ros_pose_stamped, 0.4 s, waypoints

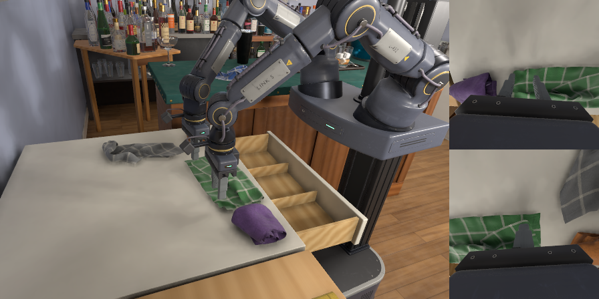R 577 -89 819, 1 0 -100, 7 -100 0, 0. L 582 119 833, 0 -1 -100, -6 -100 1, 39. Base. Camera 837 680 1301, -37 -79 -49, -91 41 4
right_pose: {position: {x: 0.5770, y: -0.0886, z: 0.8194}, orientation: {x: 0.999, y: 0.033, z: 0.003, w: 0.000}}
right_gripper: {position: 0.0000}
left_pose: {position: {x: 0.5822, y: 0.1185, z: 0.8331}, orientation: {x: 0.999, y: -0.032, z: 0.002, w: 0.003}}
left_gripper: {position: 0.0387}
base: {forward: 0.0000, left: 0.0000, turn_left: 0.000}

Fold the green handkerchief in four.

right_pose: {position: {x: 0.5793, y: -0.0876, z: 0.8126}, orientation: {x: 1.000, y: 0.002, z: -0.001, w: 0.000}}
left_pose: {position: {x: 0.5851, y: 0.1171, z: 0.8273}, orientation: {x: 1.000, y: -0.002, z: -0.001, w: 0.002}}
base: {forward: -0.0001, left: 0.0000, turn_left: 0.000}
